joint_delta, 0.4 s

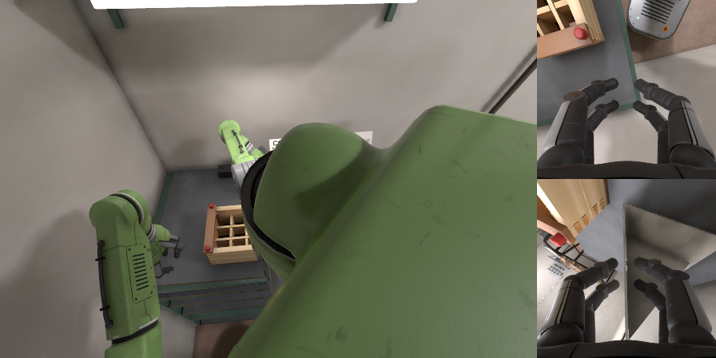R joints 45 32 36 16 80 151 110, 297 -607 140, -73 -5 -69, 51 -71 -49, 22, tips 18 -19 146, 18 19 147, -18 19 147, -18 -19 147. L joints -45 6 62 46 116 152 87, 420 -145 198, 0 0 -100, -27 96 0, 22, tips 18 19 146, 18 -19 147, -18 -19 146, -18 18 146. Torso joints 846. Base. Head -64 49. Camera 67 -73 809, 28 -58 -76, -90 -44 0

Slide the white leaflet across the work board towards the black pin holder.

R486549484467487523492501t500499500i500500500m500499500r500499500 L500499501500499500500499t500500500i500500500m500500500r500500500 E500500
